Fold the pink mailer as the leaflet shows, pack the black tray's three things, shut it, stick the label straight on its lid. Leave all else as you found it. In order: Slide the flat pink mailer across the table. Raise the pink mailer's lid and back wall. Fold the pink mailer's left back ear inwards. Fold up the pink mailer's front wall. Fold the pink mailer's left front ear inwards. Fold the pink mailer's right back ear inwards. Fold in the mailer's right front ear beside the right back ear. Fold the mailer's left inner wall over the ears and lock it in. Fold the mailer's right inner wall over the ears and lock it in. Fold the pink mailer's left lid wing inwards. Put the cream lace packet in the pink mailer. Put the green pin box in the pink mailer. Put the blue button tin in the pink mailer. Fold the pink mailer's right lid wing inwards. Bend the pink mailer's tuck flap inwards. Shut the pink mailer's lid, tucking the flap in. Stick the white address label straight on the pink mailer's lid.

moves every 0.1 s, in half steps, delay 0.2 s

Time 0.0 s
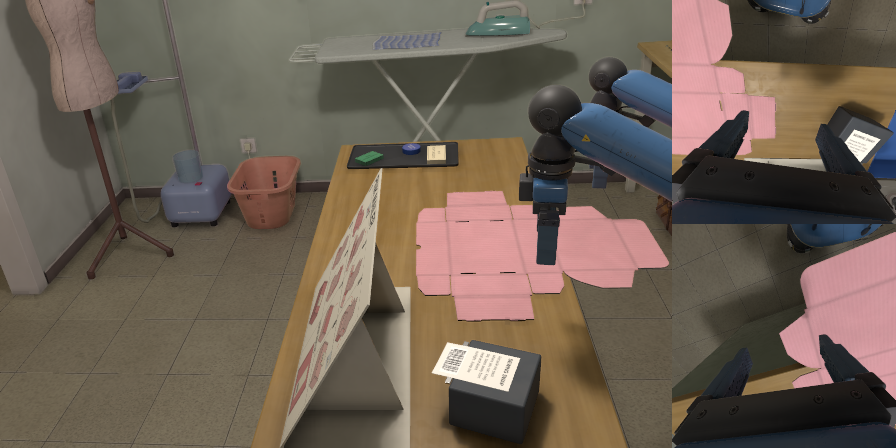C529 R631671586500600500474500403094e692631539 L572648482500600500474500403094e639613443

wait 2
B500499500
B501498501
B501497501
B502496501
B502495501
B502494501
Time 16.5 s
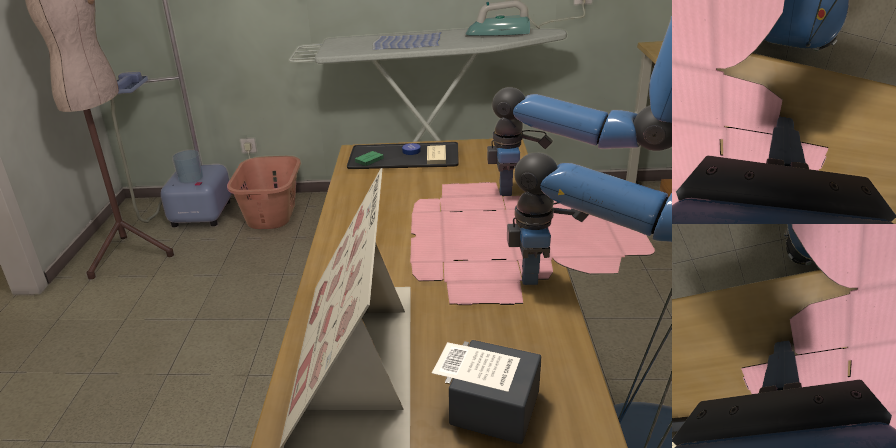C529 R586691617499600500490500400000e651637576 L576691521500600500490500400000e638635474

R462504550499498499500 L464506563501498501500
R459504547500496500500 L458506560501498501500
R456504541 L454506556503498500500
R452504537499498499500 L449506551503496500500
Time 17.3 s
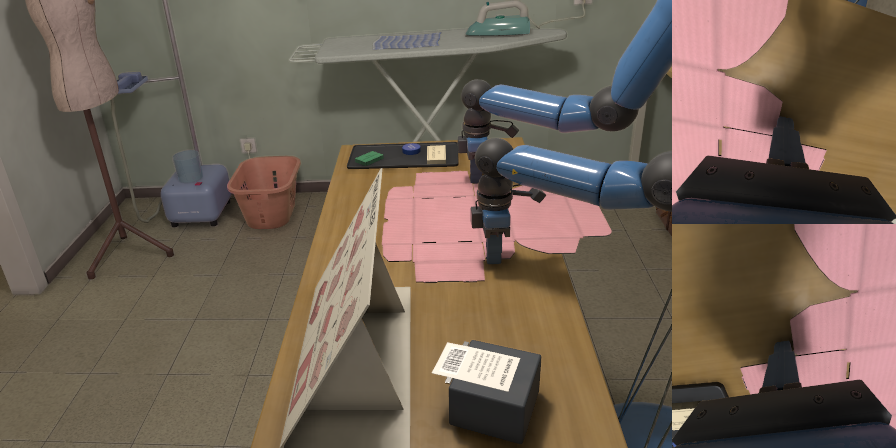C529 R569691637500600501493501400000e632629591 L561691540501600499494499400000e620623491

R444504515 L451506524
R446504512499496499500 L465504519
R456504507 L482498510
R469502506 L493488504503498503500
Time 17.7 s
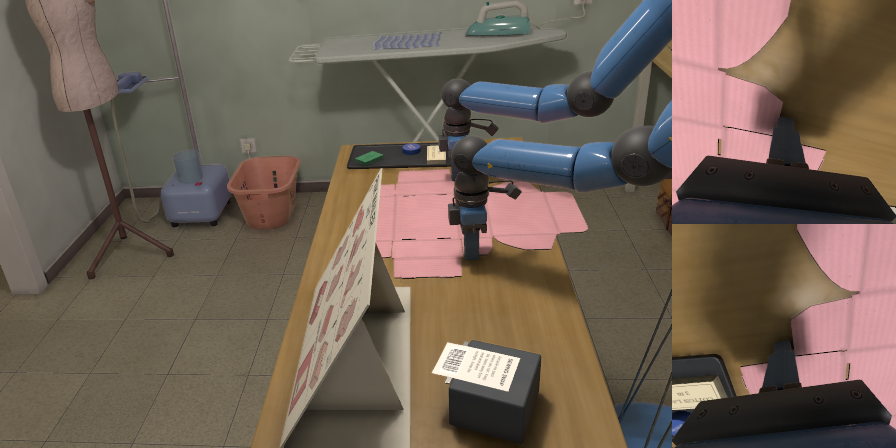C529 R559691641500600501495501400000e624623596 L552691544501600499496499400000e612617496

R486496503 L501472493503494506500
R500484500499500501500 L506460483503490511500
R517462491500498508500 L504452470504482521500
R531444483502498516500 L501448462504474530500
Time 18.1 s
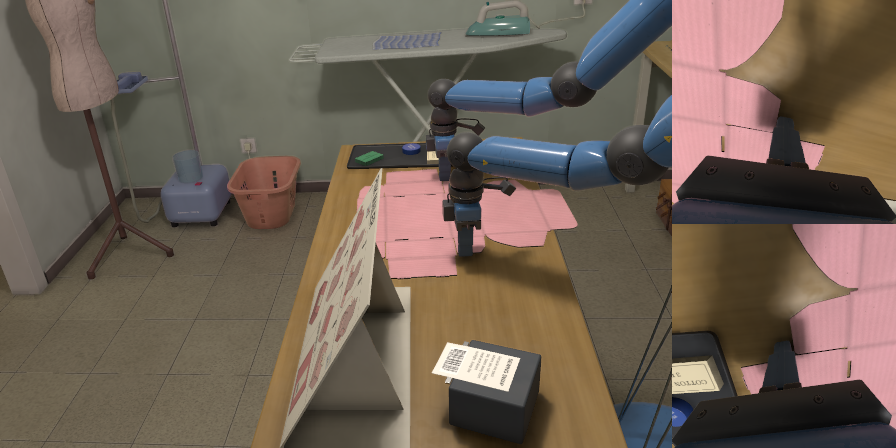C529 R552690643500600500496500400000e618619598 L550687545497600501499501400000e615620493

R539436471500498523500 L498452459506470531500
R541436462500498528500 L495460462507472532500
R545436454499496533500 L494464460506472534540
R549430447499496538500 L493466456507468535540
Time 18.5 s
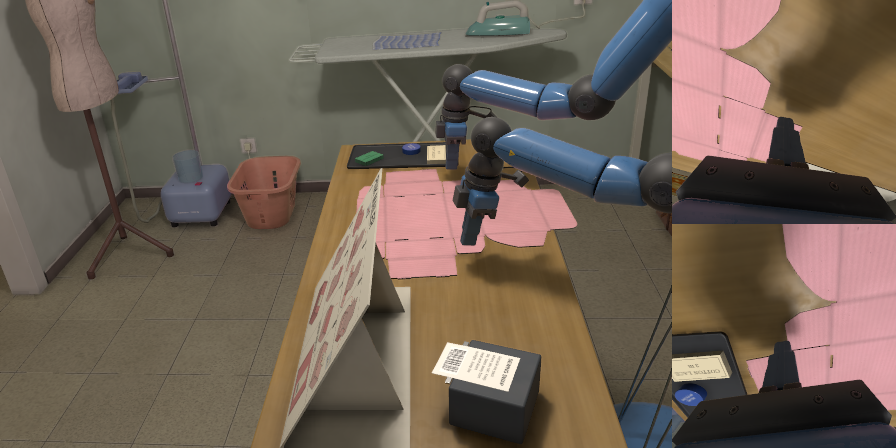C529 R559678638487599500498500400000e633630590 L550676537476597502518507402000e627629484

R556426443499496541540 L491468455509466537540
R562424437499494544540 L494470452507466538540
R560424436500494545540 L497470452507468538540
R559428437499494544540 L497472455506468537540
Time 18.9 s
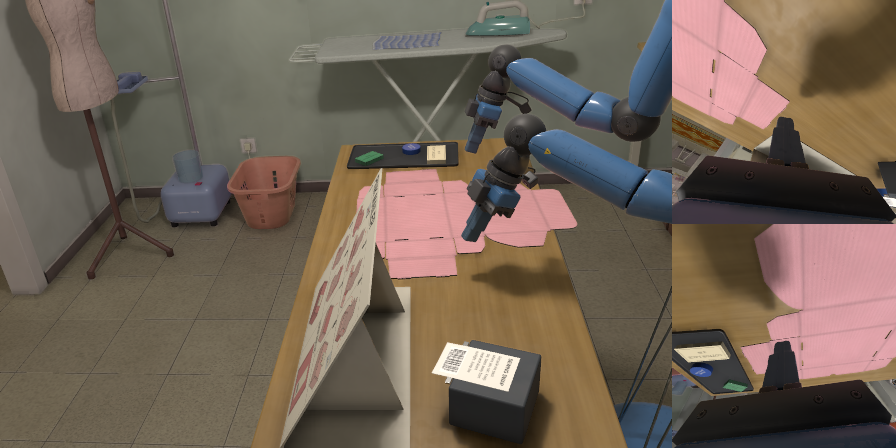C529 R570663627458591499501499400000e654637576 L548669527450587498537520409000e639635476

R549442447499496538540 L495478462506472531540
R532462464500498525540 L497484472504480524540
R520478480500498514540 L497490483502488513540
R508488491500498508540 L497496494500496506540
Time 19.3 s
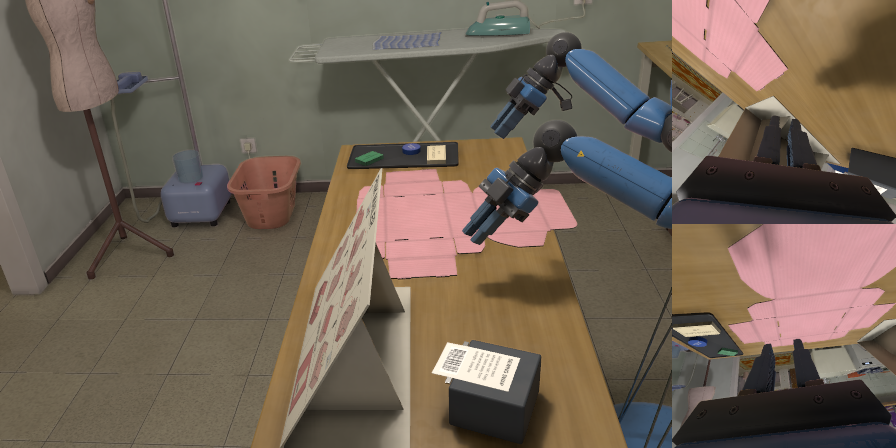C529 R582649616435576497504500400035e668638564 L548663519432573490549534420022e645637472

R504496496499500504530 L497500500500500500540
R501498499499500501500 L500502500500500500529
hold
hold
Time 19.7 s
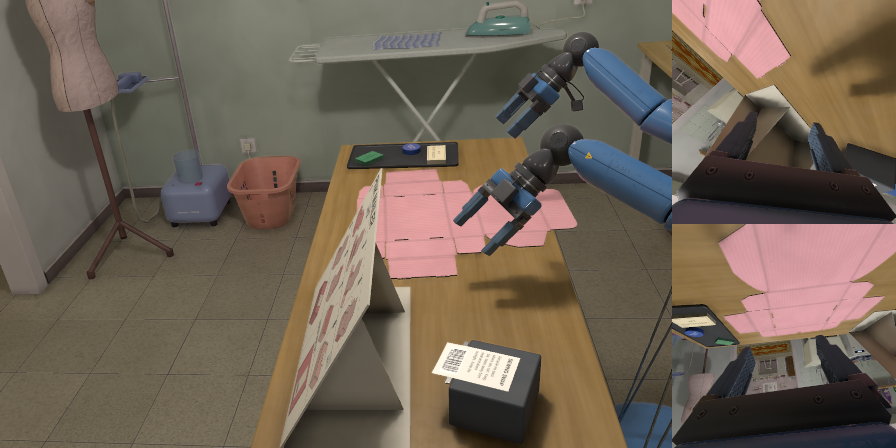C529 R584646613429571496505500400094e671638559 L547662517429569487551538422087e646637470

hold
B500499500
B500497500
R500500500 B500493500
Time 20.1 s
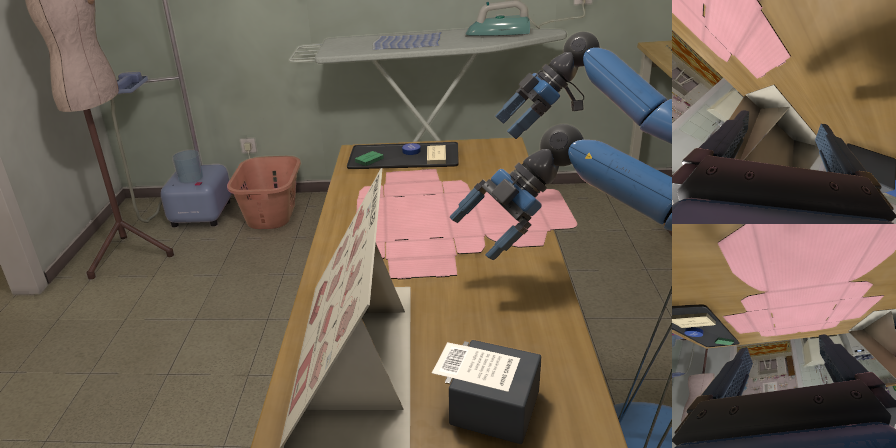C529 R584646613429571496505500400094e671638559 L548662516429569487551538422094e647637470

B500489499
B500484499
B500480499
B500477499
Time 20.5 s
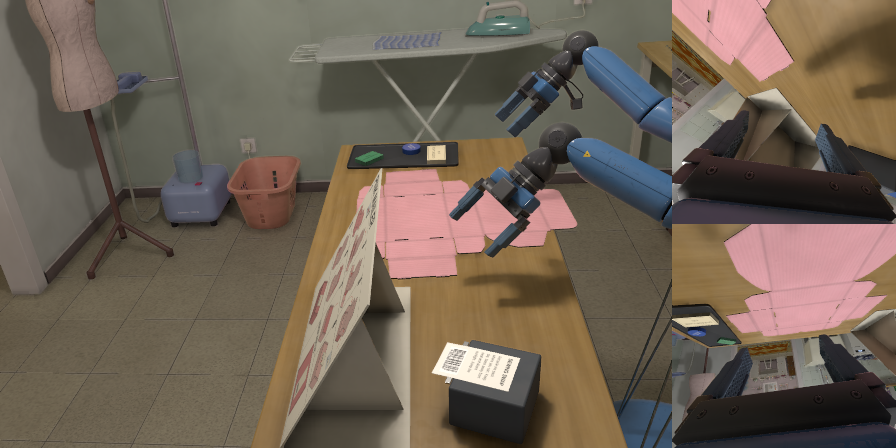C529 R585646618429571497505500400094e672638564 L548662521429569487550538422094e647637475

B500474499
B499471499
B499467499
B500464499
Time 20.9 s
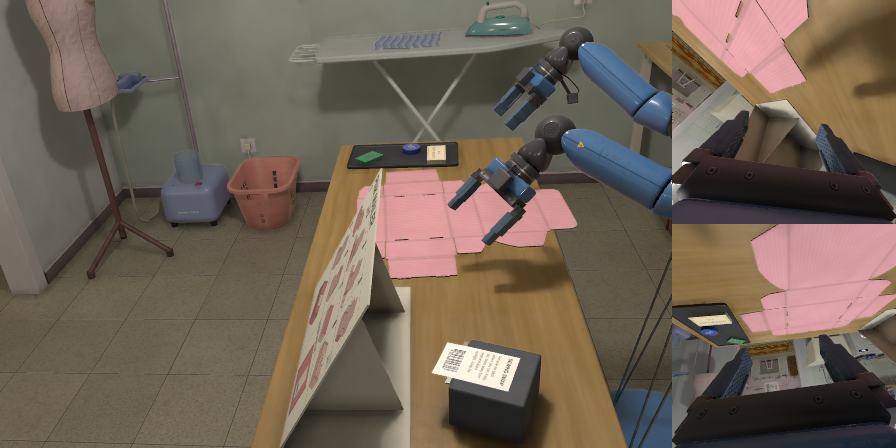C529 R586646630429571497505500400094e673638575 L549662533429569487550538422094e648637486

B500461499
B500458498
B499455498
B499452498
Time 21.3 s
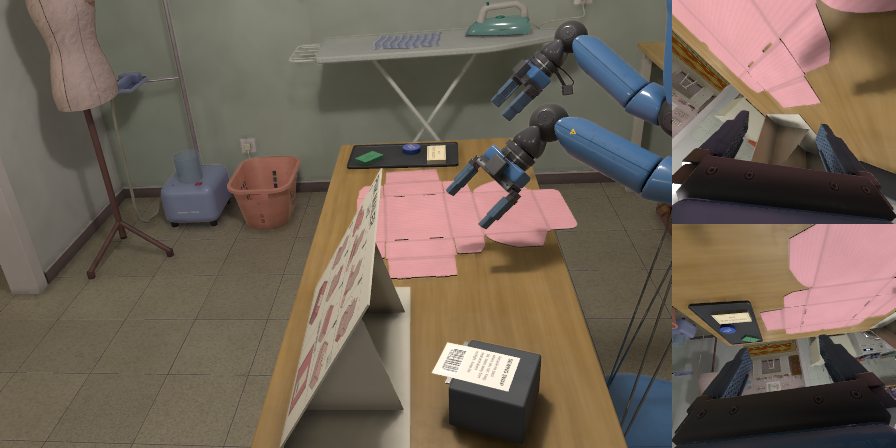C529 R588646647429571497504500400094e674638592 L550662551428569488550538422094e649637504

B499451498
L501498501 B500449498
B500447498
B500445498
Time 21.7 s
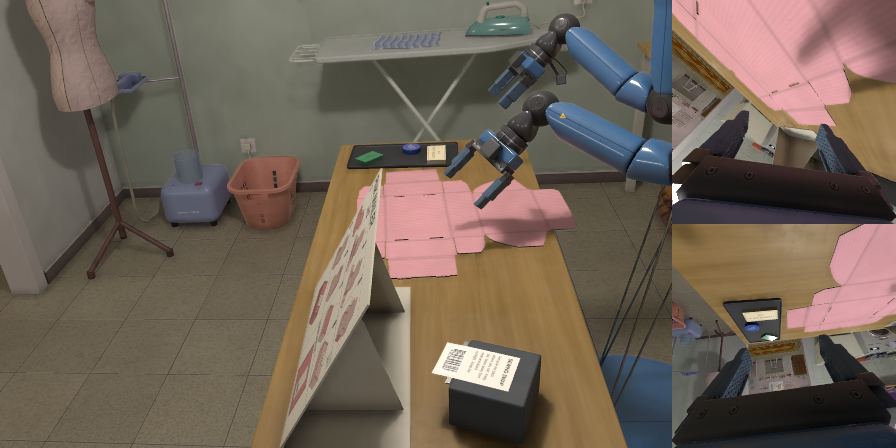C529 R590646670429571497504500400094e677638614 L552662573428569488549538422094e650637526

B499444497
B499444497
B499443498
B499442498
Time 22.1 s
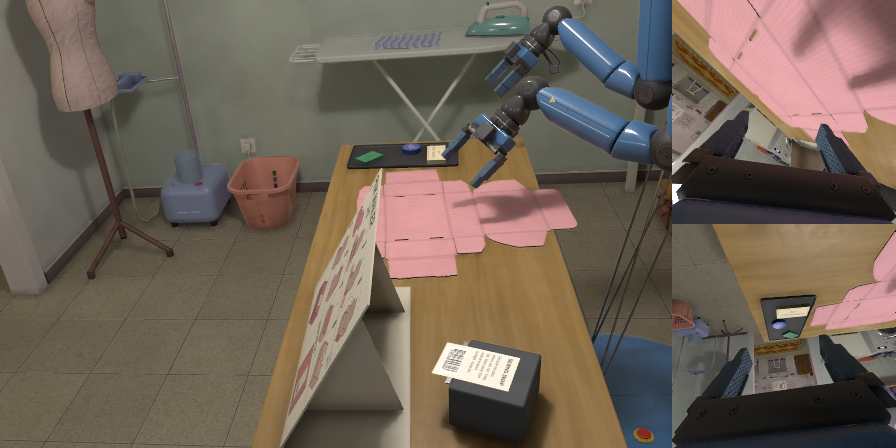C529 R593646695429571498503500400094e679638639 L554662599428569489549538421094e652637551

B499442498
B500443498
B500443498
B499443497
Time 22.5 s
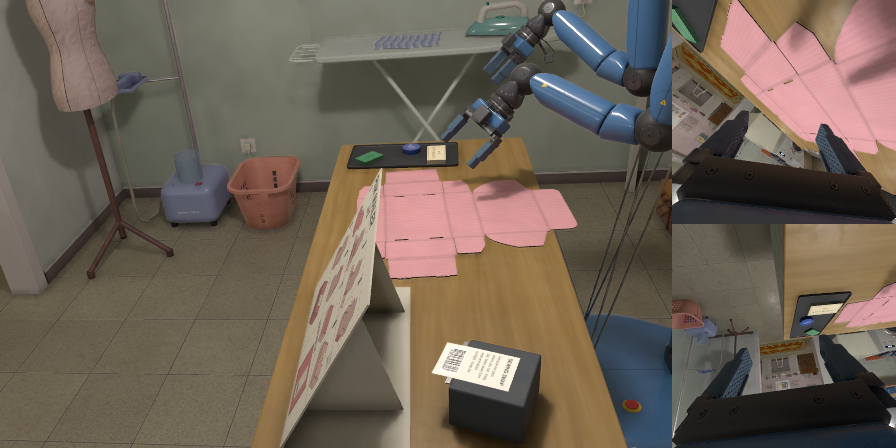C529 R597646721429571498502500400094e682638664 L557662626428569489548538421094e655637576

B499444497
B500445498
B500447498
B499449498
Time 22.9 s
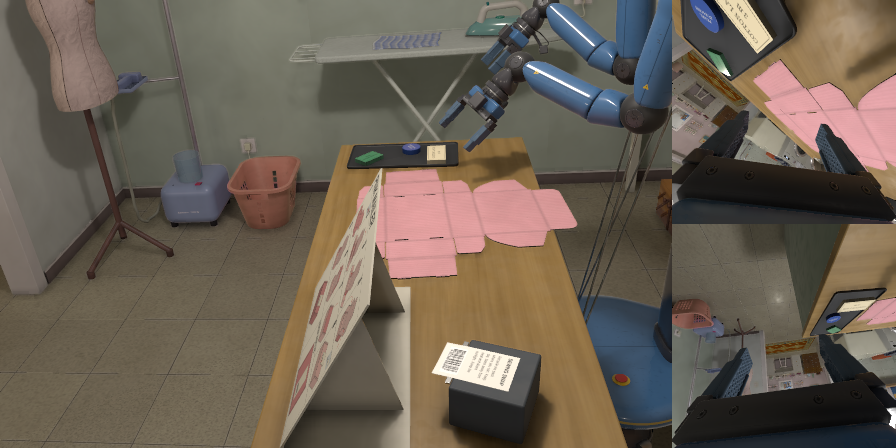C529 R600646744429571499502500400094e684638683 L559662649428569489548538421094e656637596

B499451498
B499453498
B500455498
B500458498
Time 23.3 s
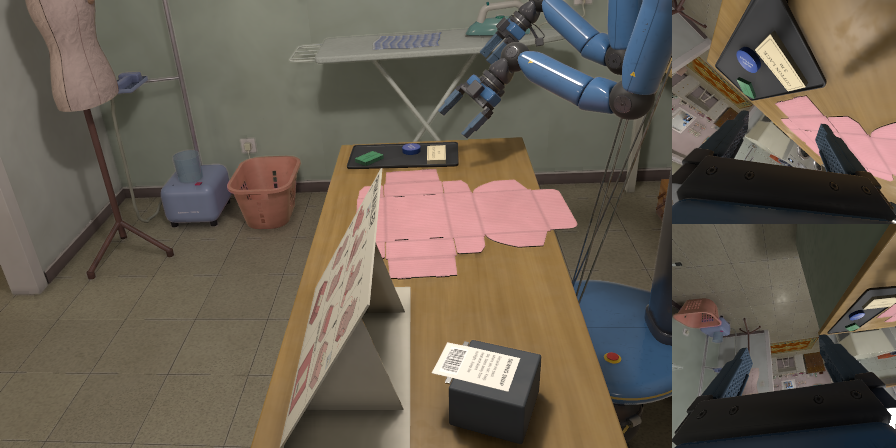C529 R603646770429571499501500400094e688638711 L562662674428569490547538420094e659637624

B500461498
B499464499
B499467499
B500470499
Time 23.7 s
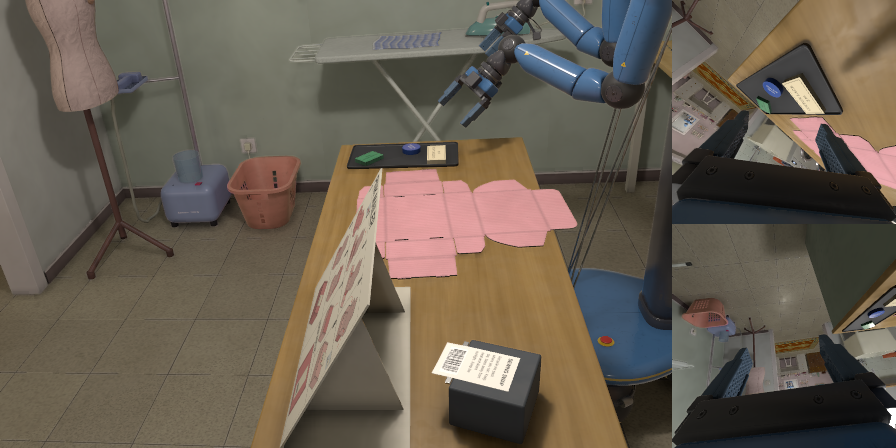C529 R606646788429571500500500400094e690638729 L564662693428569490547538420094e661637642

B500473499
B500477499
B500481499
B500485499
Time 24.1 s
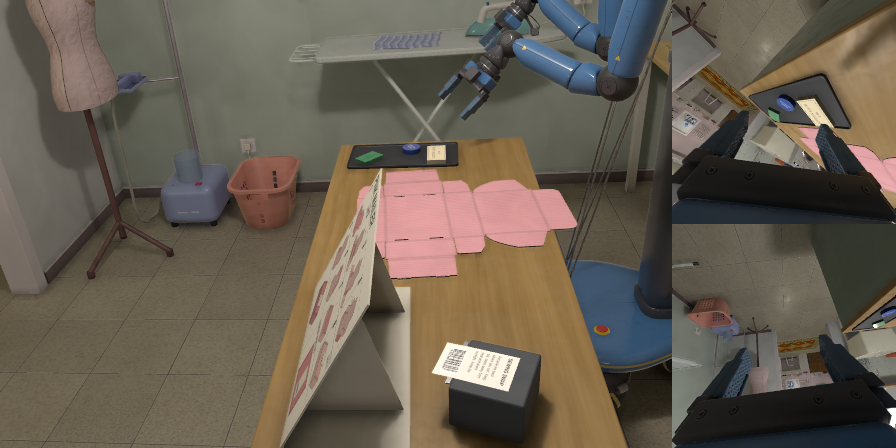C529 R608646800429571500500500400094e692638741 L566662705428569490546538420094e662637654

B500489500
B500493500
B500496500
B500498502
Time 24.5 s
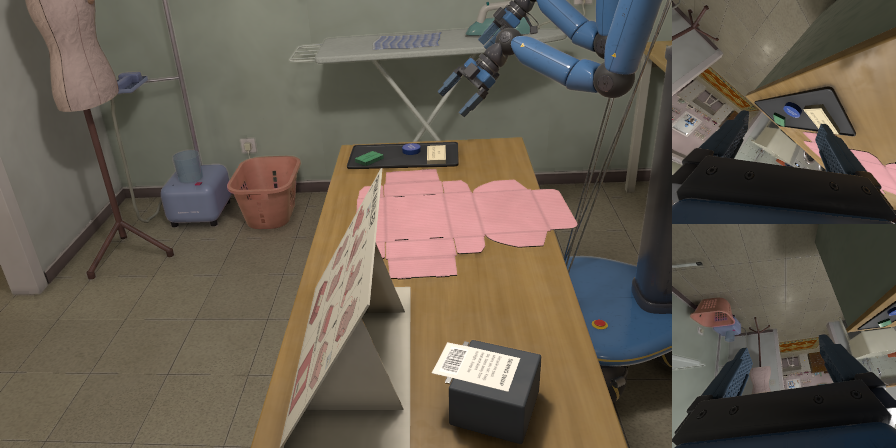C529 R608646805429571500500500400094e692638746 L567662711428569490546538420094e663637659

B500496507
B499491514
B499487521
B500483528
